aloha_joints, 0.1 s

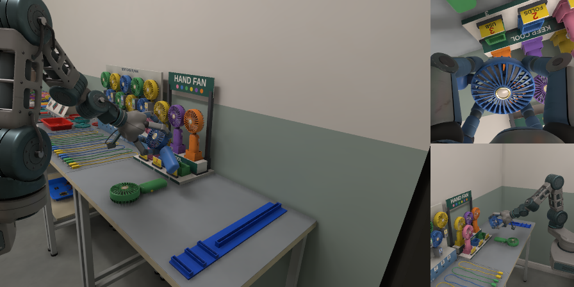R joints 47 -88 7 136 35 -12 5, 621 14 185, 86 0 -51, 46 47 76, 88, tips 0 -52 157, 54 0 157, 0 54 157, -53 0 157. Torso joints 549. Base. Camera 91 -762 464, 70 65 -30, 69 -72 7
[0.826, -1.536, 0.120, 2.381, 0.612, -0.215, 0.082, 0.55, 0.000, -0.052, 0.157, 0.054, 0.000, 0.157, 0.000, 0.054, 0.157, -0.053, 0.000, 0.157, 0.549, 0.000, 0.000, 0.000]

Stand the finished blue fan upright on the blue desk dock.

[0.779, -1.588, 0.228, 2.348, 0.779, -0.330, 0.489, 0.45, 0.000, -0.019, 0.146, 0.003, 0.000, 0.137, 0.000, 0.004, 0.138, -0.002, 0.000, 0.137, 0.549, 0.000, 0.000, 0.000]
